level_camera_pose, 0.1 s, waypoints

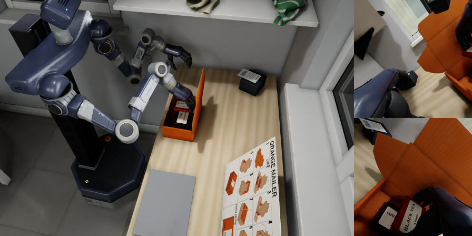R 19 942 890, 0 100 0, 98 0 -22, 80, tips 15 1 126, 21 95 126, 4 96 125, -13 97 121, -28 93 107. L 14 896 1123, 40 91 -13, -86 42 28, 72, tips 15 -3 124, 21 -91 125, 4 -91 126, -13 -91 121, -27 -89 109. Base. Camera 1872, -1 76 65, 100 1 0
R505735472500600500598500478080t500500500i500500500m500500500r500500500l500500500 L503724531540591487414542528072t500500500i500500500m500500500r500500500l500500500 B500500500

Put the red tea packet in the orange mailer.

R505742472500600500598500478066t500513501i499492501m500497500r500499500 L504724531540591487414543528073l499498500
